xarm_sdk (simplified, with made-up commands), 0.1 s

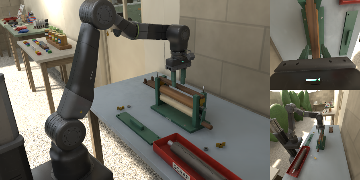R 591 -90 174, 0 -1 -100, -99 16 0, 41. Base. Camera -257 -797 619, 59 71 -40, 75 -66 -6
arm.set_servo_cartesian([590.5, -90.5, 173.6, -180.0, -0.3, -99.4])
arm.set_gripper_position(317)
base.move(0.0, 0.0, 0.0)

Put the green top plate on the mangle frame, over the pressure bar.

arm.set_servo_cartesian([573.8, -85.1, 202.2, -180.0, -0.3, -99.4])
